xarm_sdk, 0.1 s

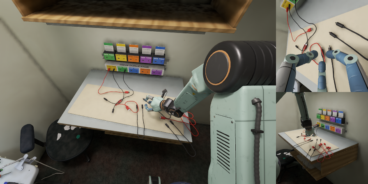R 493 218 919, 49 59 -64, -41 -50 -77, 22, tips 0 -19 147, 16 10 146, -17 10 147. Base. Head 8 50. Camera 47 221 1555, 64 9 -77, 14 -99 0
arm.set_servo_cartesian([492.7, 218.3, 919.0, -130.0, -0.1, -39.4])
arm.set_gripper_position(133)
arm.move_thumb(0.0, -19.2, 146.5)
arm.move_index(16.5, 9.6, 146.1)
arm.move_middle(-16.5, 9.7, 146.6)
base.move(0.0, 0.0, 0.0)
head.move(8.1, 49.9)

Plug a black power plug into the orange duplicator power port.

arm.set_servo_cartesian([498.6, 216.3, 916.8, -131.2, 2.3, -38.4])
arm.set_gripper_position(136)
arm.move_thumb(0.0, -19.6, 146.6)
arm.move_index(16.3, 9.7, 146.0)
arm.move_middle(-17.0, 9.7, 146.1)
